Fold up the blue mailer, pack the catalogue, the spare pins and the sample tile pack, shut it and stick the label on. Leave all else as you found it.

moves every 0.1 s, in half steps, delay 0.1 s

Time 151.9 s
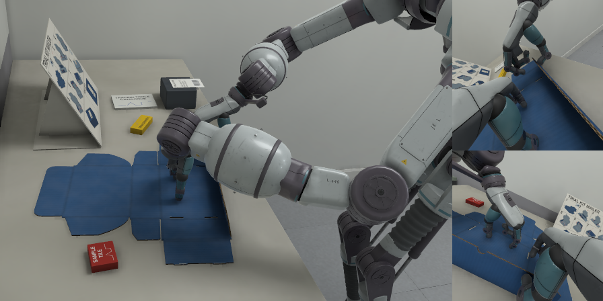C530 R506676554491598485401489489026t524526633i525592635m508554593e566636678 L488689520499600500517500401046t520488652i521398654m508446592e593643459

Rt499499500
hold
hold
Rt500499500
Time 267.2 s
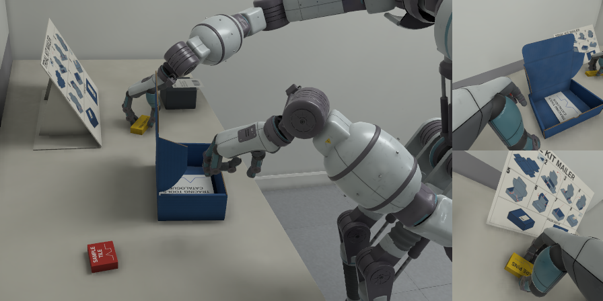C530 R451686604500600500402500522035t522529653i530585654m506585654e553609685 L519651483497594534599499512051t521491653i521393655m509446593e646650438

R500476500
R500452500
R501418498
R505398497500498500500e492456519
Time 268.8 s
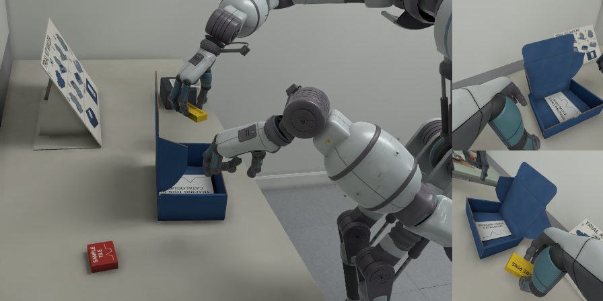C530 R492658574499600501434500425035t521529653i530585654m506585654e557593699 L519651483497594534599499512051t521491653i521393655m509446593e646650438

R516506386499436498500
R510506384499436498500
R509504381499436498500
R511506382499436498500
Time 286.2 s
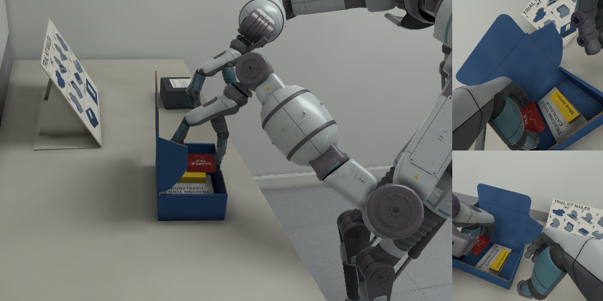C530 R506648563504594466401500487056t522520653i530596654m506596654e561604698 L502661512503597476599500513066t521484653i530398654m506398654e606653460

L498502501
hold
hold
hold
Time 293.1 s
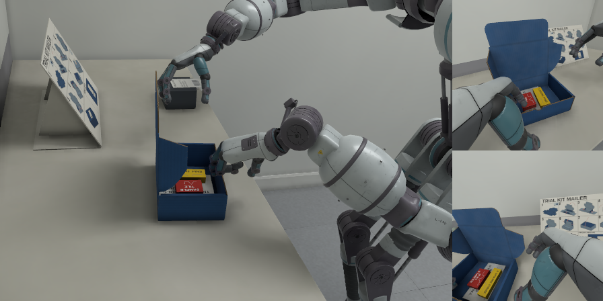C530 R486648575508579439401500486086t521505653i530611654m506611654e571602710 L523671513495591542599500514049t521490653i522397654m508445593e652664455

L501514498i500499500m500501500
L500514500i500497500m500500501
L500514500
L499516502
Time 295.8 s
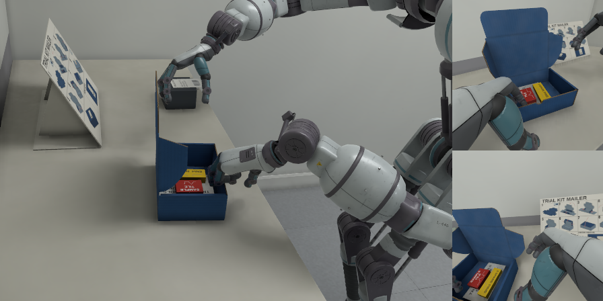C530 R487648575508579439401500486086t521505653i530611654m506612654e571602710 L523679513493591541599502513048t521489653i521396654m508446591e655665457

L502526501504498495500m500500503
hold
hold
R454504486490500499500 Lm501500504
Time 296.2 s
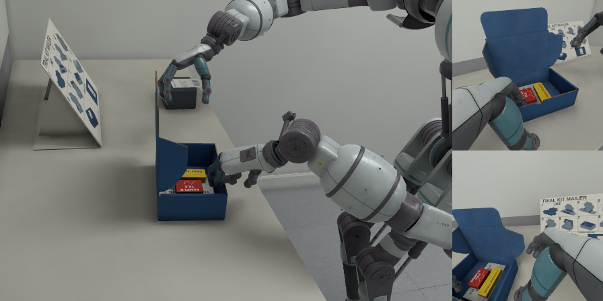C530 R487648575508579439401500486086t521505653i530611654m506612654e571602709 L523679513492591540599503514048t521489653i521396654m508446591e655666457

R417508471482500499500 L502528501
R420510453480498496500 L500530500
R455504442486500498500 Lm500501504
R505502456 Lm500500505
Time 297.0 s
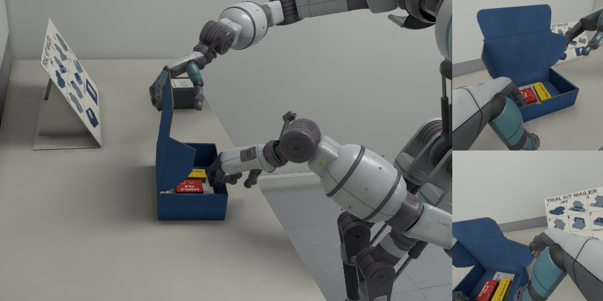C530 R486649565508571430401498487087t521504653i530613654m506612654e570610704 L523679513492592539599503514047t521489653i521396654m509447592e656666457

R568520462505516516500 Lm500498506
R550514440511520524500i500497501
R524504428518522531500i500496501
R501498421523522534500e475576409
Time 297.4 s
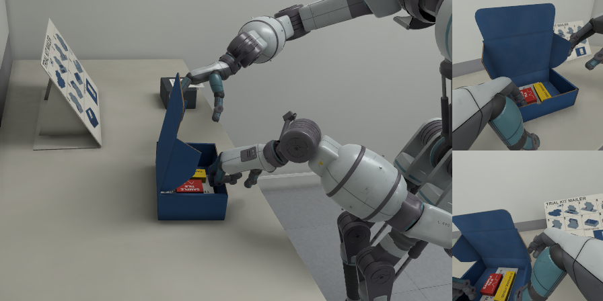C530 R496652557488575435401483500088t521504653i529614655m506612654e574626698 L523679513491592539599503514048t521489653i521396654m508446593e656666457

R486500423527520535500i501496500
R470504426527518535500i502496500
R462510432527518535500
R457514441523514534500
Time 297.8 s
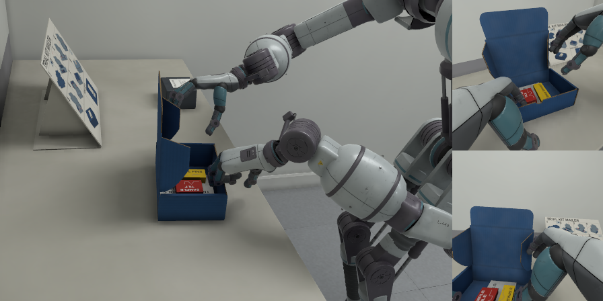C530 R491652544461579453409460508085t521504653i529609655m506612654e568638678 L523679513491592539599503514048t521489653i521396654m508446593e656666457

R458516452520512531500i501500500e480526427
R457518464513510525500i501502500 Lm500499504
R459516471508508521500
R468516480504504514500i501503500
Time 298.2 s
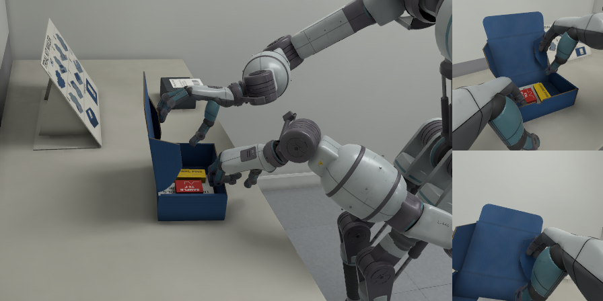C530 R482654537443574464419443510085t521504653i530608655m506612654e566643665 L523679513491592539599503514048t521489653i521396654m508446593e656666457

R481510488501502509500i501504500 Lm501499503
R498504499498500499500
R516498509495496490500i500504500
R540490527492492479500e509482553 Lm500500503
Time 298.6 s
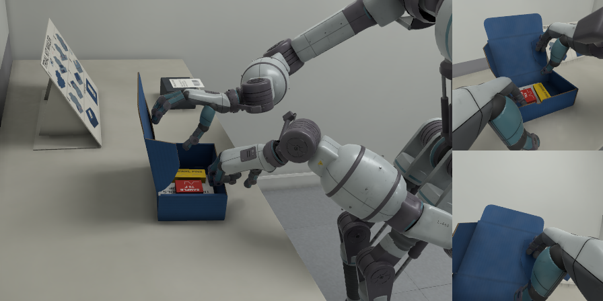C530 R482655537443573463419442511086t521504653i531611655m506612654e567644665 L522679513491592539599503514048t521489653i521396654m509445593e656666457

R556486544488488469500e512468577
R550484563484484464500i500502500e518454599
R532488573479482460500e523442611
R510490578479480460500i500501500e520426613
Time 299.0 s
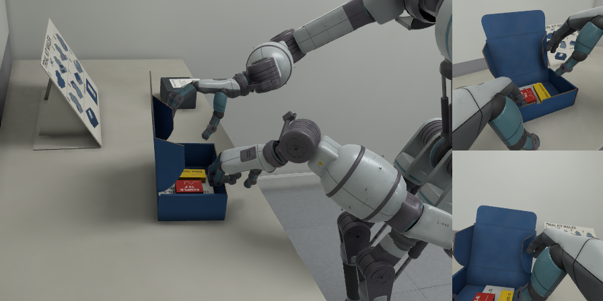C530 R493652548464579450408463508088t521504653i530613655m506612654e570636683 L522679513491592539599503514048t521489653i521396654m509446593e655666457

R492490573480478463500i499499500
R487492548487484475500i499498500
hold
R498502499499498496500
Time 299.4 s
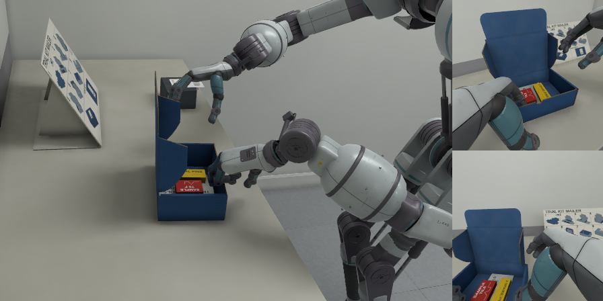C530 R493650557483578440402479500087t521504653i530612655m506612654e573625697 L522679513491592539599503514048t521489653i521396654m509446593e656666457

hold
hold
hold
hold
R494504498 Lm500500504
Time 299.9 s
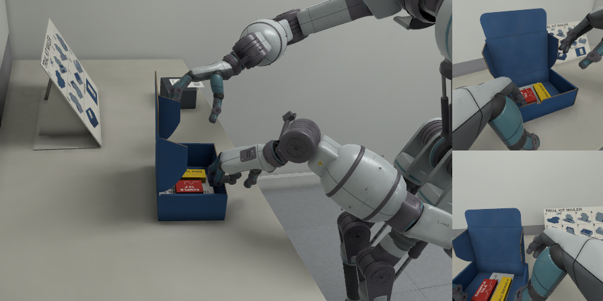C530 R493650557484578440402480500087t521504653i530612655m506612654e573625697 L522679513491592539599503514048t521489653i521396654m509446593e655666457

R490506497
hold
Lm500500503
R497502497
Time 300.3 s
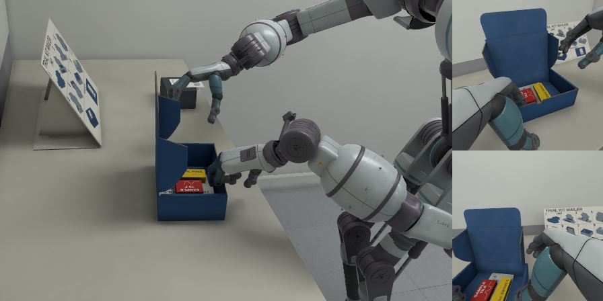C530 R493650557484578440402480500087t521504653i530612655m506612654e572625696 L522679513491592539599503514048t521489653i521396654m508446593e656666457

hold
R495494494502500499500t500502500m500498500
R491458487516498496500t500505500i500496500m500495500
R486416477531496495500t500509500i500492500m500491500e419434463
R482390469540494493500t500511500i500490500m500490500e400412444
R481392465540494491500t500511500i500489500m500489500e400410432
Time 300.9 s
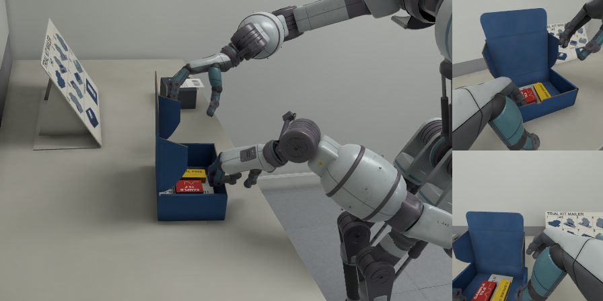C530 R491639555486586450402482496075t522510653i530606655m506605654e560615690 L522679513492592539599503514047t521489653i521396654m508446593e655666457

R473398458533494489500t500510500i500489500m500489500e407416421 L502532501m501500503
R461406450524494489500t500509500i500489500m500489500 L502534501
R445418439512494487500t500509500i500489500m500489500
R435432432502494488500t500509500i500494500m500495500
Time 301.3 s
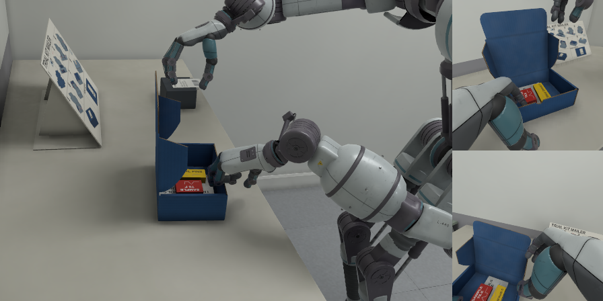C530 R486619547494594468401490490049t522522653i530593655m506592654e543600674 L522679513491592539599503514047t521489653i521396654m509446592e655666457

R428450428491494487500t500508500i500494500m500495500
R429464430487496488500t500500499m500499500e468482432 Lm500499504
R443498447488498492500t500503499i500494499m500496500e483498453
R462532466491500495500t500508498i500491498m500495499
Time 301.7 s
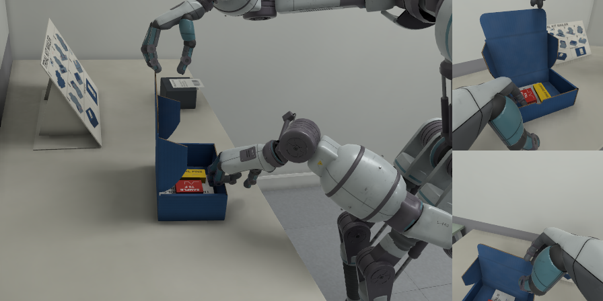C530 R474609533505593463401499486036t522529653i529586655m506586654e536596660 L522679513491592539599503514047t521489653i521396654m509447592e655666457

R480556483t501510498i500492498m500494499
R491556495t500499501i500502501m500501500
R496540499t499496502 L502532499m500499504
Rt499495502m500503501
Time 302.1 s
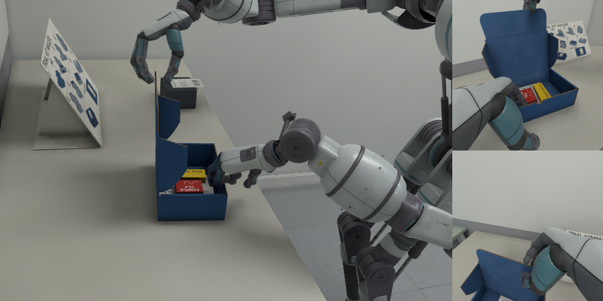C530 R471618530506592460401500486026t522535652i529581654m506582654e538601659 L522679513491592539599504514047t521489653i521396654m509446592e656666457

hold
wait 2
Lm500499504
R495506496
hold
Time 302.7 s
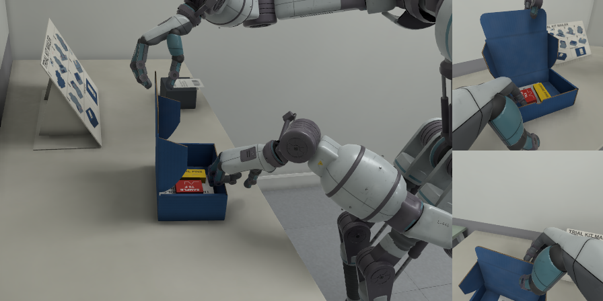C530 R471619530505591460401500486032t521531653i529584655m506584655e538602659 L522679513491592539599503514048t521489653i521396654m508446592e656666457

R495506496
hold
L502532501
hold
Rt500505500i500495500m500496500
Rt500507500i500494500m500495500
Ri500493500m500495500
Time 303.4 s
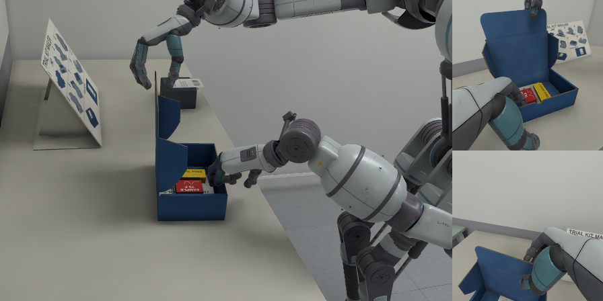C530 R471619530505591460401500486028t521533654i529582655m506583655e538602659 L523679513491592539599503514048t521489653i521396654m508446593e656666457

Rt500506500i500493500m500495500
Rt500505500i500493500m500495500
Rt500505500i500493500m500495500
Rt500505500i500493500m500495500
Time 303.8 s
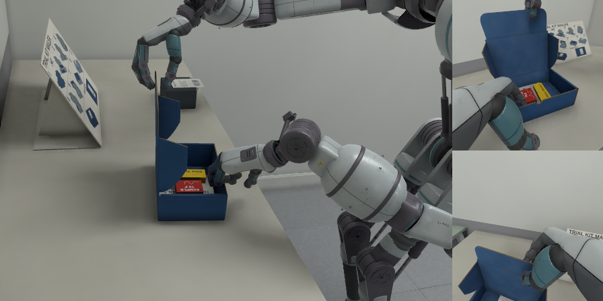C530 R471619530505591460401500486013t522541654i529573655m506576655e538602659 L523679513491592539599503514048t521489653i521396654m508446593e656666457

Rt500505500i500493500m500495500
Rt500505500i500494499m500495500
Rt500505500m500494500
R502506499499500510500t500501500m500494500
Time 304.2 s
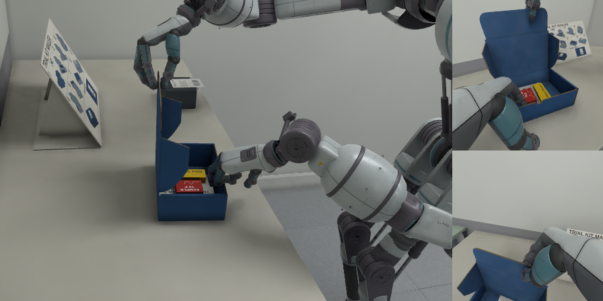C530 R471619530505591460401500486002t522546654i530566655m506570655e538602659 L523679513491592539599503514048t521489653i521396654m508446593e656666457

R516508501496500528500t500503499i500497499m500500499
R530512503494500542500t501511496i500491497m500499498e530536547
R534514504494500548500t502520493i500486495m501497497
R532520504493498550500t502524490i499482492m501494497 Lm500499504
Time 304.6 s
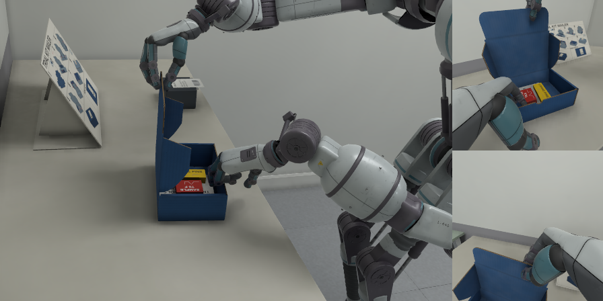C530 R474619531486589457403479487000t522547653i530566655m506567653e543608666 L523679513491592539599503514048t521489653i521396654m508446593e656666457

R531524501494498548500t501523491
R529530501492498548500i498481492
R525536499492500548500t501521492e552576522
R521542500494500548500t502522492i500481493e557578517
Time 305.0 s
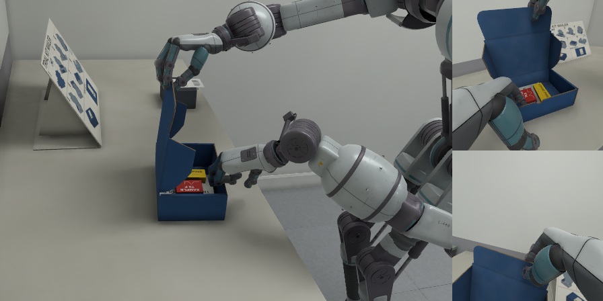C530 R479620532461579453414450488000t522550653i529567655m506566653e549617670 L523679513491592539599503514048t521489653i521396654m508446593e656666457

R515548498494500548500e562584510
R509556499494500548500e570588504 Lm501500503
R507562498494500548500e572590497
R503564497494500548500e572586491 L498534499m501500502
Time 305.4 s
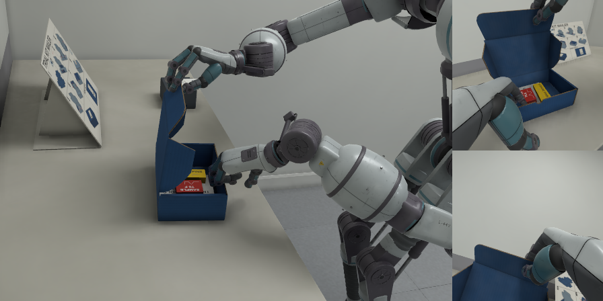C530 R484625533434556450439421491000t523553652i529570657m506570654e564636673 L523678513491592539599503514048t521489653i521396654m509445593e656666457

R499566496494500548500e563574486
R497556495495500538500e540546487
R495538494496500520500e517518493 Lm500500503
Re503504497
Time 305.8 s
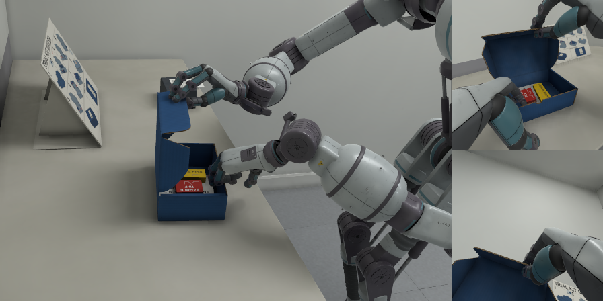C530 R485632533420531448466406495000t522551653i529569656m506571655e573646671 L523679513491592539599504514048t521489653i521396654m509446592e656666457

R494516494501498498500
hold
hold
R497518491502500494500t501512495i500489496m500494498
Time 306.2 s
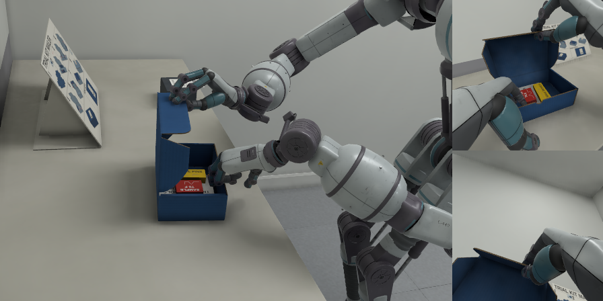C530 R485633533420530448468405495000t522550653i529568656m506571655e573646672 L523679513491592539599503514048t521489653i521396654m509446592e656666457

R502522488502500492500t500501500i500499500m500499500
R504526487501498490500t500499500i500501500m500501500 Lm500500504
R507526485501498490500
R505524485t501500500i500500499m500498499
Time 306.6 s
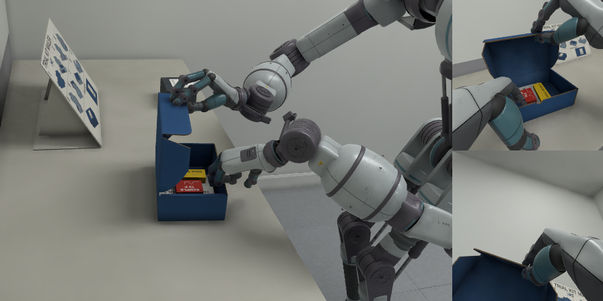C530 R486634532421532448465406495005t521548653i529572657m506576656e573647671 L523679513491592539599503514048t521489653i521396654m509446592e656666457

R505522485502500492500m500497498
R505524485503500490500t501496500i500502499m501498498 Lm500500504
R502524486502498488500t501492499i500510499m500500497
R499528489503498478500t501487499i501509497m500503497
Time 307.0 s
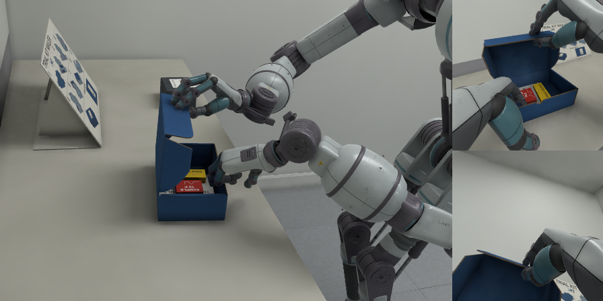C530 R488637530422535449462408495013t521545654i528575656m506583657e574648670 L523679513491592539599503514047t521489653i521396654m508446593e656666457

R494530492504500466500t500486499i501512497m500505497
R481534492505500462500t500491500i501505499m500501496e473476500
R467540492507500464500t500496501i501502501m500496497
R450542491506498475500t500500501i500498501m500491497
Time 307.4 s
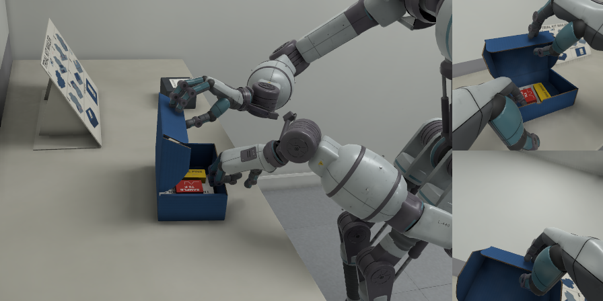C530 R487641529430550449445417493038t522532653i530586654m506595654e570644670 L523679513491592539599503514047t521489653i521396654m508446593e656666457

R444540491503500484500m499491498
R444530491m499493499
R450522491m499495500e484494483
R466514494m500497501
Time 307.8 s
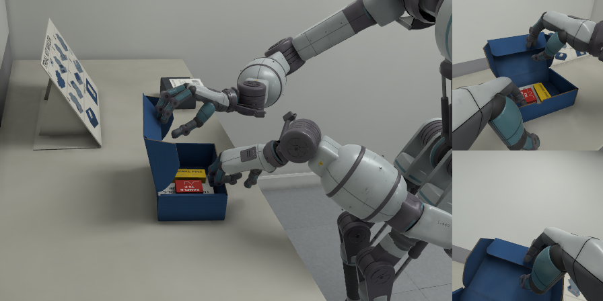C530 R478647528435557450438422491032t522532654i529584654m506586652e567643666 L523679513491592539599504514047t521489653i521396654m508447593e656666457

R490508499 Lm500499503
R530494503m500501502
R563476507501500496500m500502502e510494528
R575454508502500492500m500503502e501482532 Lm500498504
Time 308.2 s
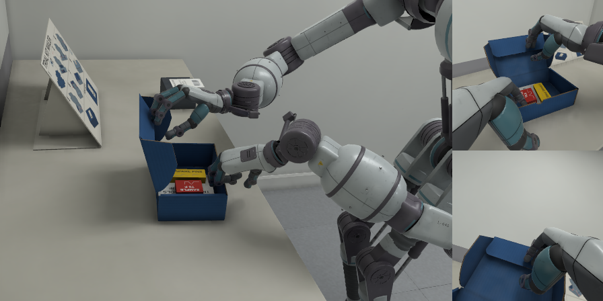C530 R480646528435557450438422491031t522532654i529584654m506584653e567643668 L522679513491592539599503514047t521489653i521396654m508446592e656666457

R565438507502500486500m500503502e488470526
R535428502503500476500e464454514
R502422499506500466500m500502501e441432501
R479428494508498461500e430422489 Lm501499504
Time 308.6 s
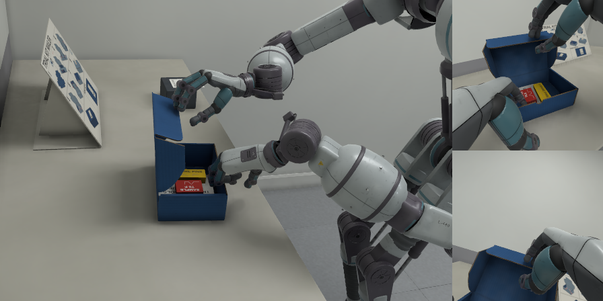C530 R491633530442565451429430491033t522532654i529584654m506587655e561634671 L523679513491592539599503514048t521489653i521396654m508446592e656666457

R473442494507498462500m500499499e438426485 L500534500
R481468494504500474500m500498499e461452490
Rm500497499e483478495 Lm500500505
R497502497m500497500
